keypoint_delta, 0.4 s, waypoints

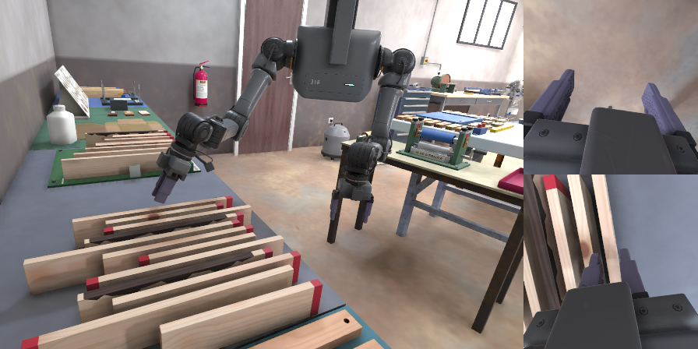R -255 376 776, -41 88 -22, -47 0 88, 26. L 317 463 892, 0 100 0, -100 0 7, 94. Base. Camera 489, 3 35 93, 100 -7 0

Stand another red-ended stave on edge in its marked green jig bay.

R499524499 L500500500 B500500500
